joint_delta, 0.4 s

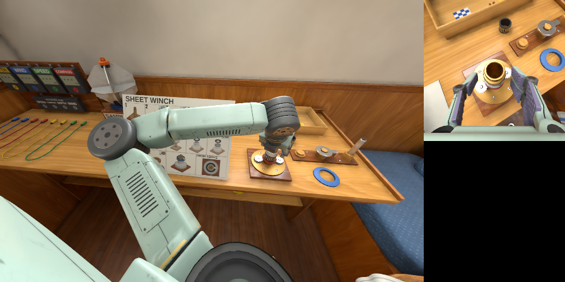R joints -73 103 68 134 93 76 -57, 674 -15 965, 55 -11 -83, -18 -98 1, 66. Torso joints 604. Base. Camera 232 35 1340, 67 31 -67, 42 -91 0

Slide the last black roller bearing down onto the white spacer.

R590560510351392573539500 B500500500
